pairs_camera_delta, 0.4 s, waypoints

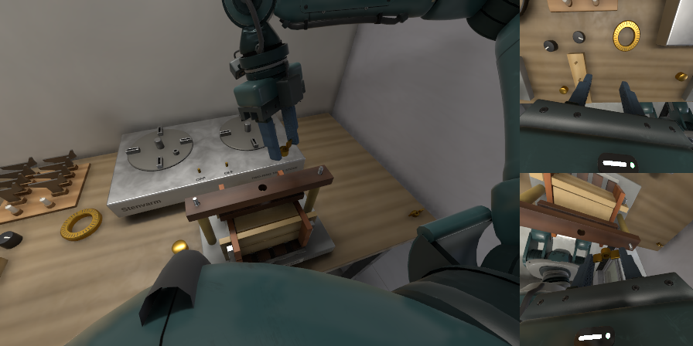R 44 -50 362, 26 79 55, 64 -57 51, 45. L -539 47 334, 0 67 74, 100 -5 5, 50. Base. Head -18 48. Camera 1317, 0 -67 -74

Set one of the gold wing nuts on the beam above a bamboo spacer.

R: position x=-132 y=+18 z=-66 rotation rx=-0.2 ry=+6.3 rz=+7.1 grip=-10 | L: position x=+0 y=+0 z=+0
